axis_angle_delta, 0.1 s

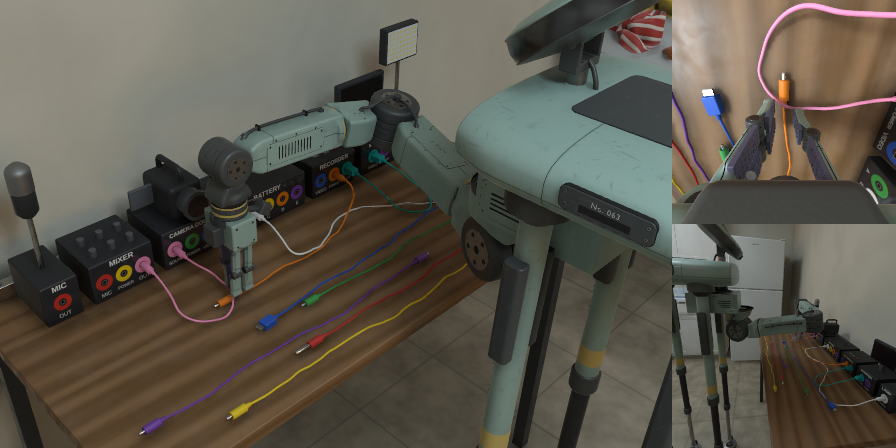R 607 271 42, 0 0 -100, 100 0 0, 23. Base. Camera -337 893 905, 61 -57 -55, -68 -74 0

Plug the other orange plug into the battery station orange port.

position: 0.0 -1.1 -0.2; rotation: -0.74 0.50 -0.45 0.1
base: 0.0 0.0 0.0
